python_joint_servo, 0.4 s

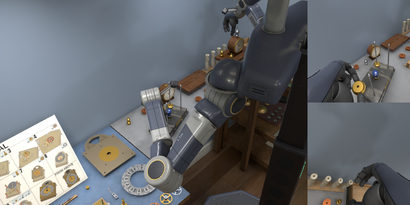R joints 85 50 -44 95 34 -90 11, 402 -575 1063, 0 0 -100, 79 -61 0, 37, tips 15 21 124, 23 72 125, 6 73 125, -10 41 66, -22 39 59. L joints 69 58 -95 116 67 -57 22, 406 97 1001, -16 -33 -93, -87 49 -3, 16, tips 17 -25 107, 18 -67 108, 6 -45 63, -10 -42 56, -22 -42 51. Torso joints 661. Base. Camera -199 930 1889, 47 -61 -63, -82 -57 -7
right.servo_j([1.485, 0.878, -0.775, 1.651, 0.596, -1.577, 0.183])
right.gripper.move(0.037)
right.move_thumb(0.015, 0.021, 0.124)
right.move_index(0.023, 0.072, 0.125)
right.move_middle(0.006, 0.073, 0.125)
right.move_ring(-0.010, 0.041, 0.066)
right.move_little(-0.022, 0.039, 0.059)
left.servo_j([1.208, 1.016, -1.654, 2.026, 1.167, -0.990, 0.377])
left.gripper.move(0.016)
left.move_thumb(0.017, -0.025, 0.107)
left.move_index(0.018, -0.067, 0.108)
left.move_middle(0.006, -0.045, 0.063)
left.move_ring(-0.010, -0.042, 0.056)
left.move_little(-0.022, -0.042, 0.051)
torso.move(0.661)
base.move(0.000, 0.000, 0.000)

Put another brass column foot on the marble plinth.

right.servo_j([1.486, 0.879, -0.774, 1.653, 0.597, -1.580, 0.184])
right.move_middle(0.006, 0.072, 0.125)
right.move_ring(-0.010, 0.040, 0.066)
left.servo_j([1.043, 1.007, -1.605, 2.090, 0.961, -1.060, 0.711])
left.gripper.move(0.001)
left.move_thumb(0.017, -0.031, 0.104)
left.move_index(0.019, -0.058, 0.105)
left.move_middle(0.006, -0.044, 0.063)
left.move_ring(-0.010, -0.043, 0.055)
left.move_little(-0.021, -0.042, 0.051)
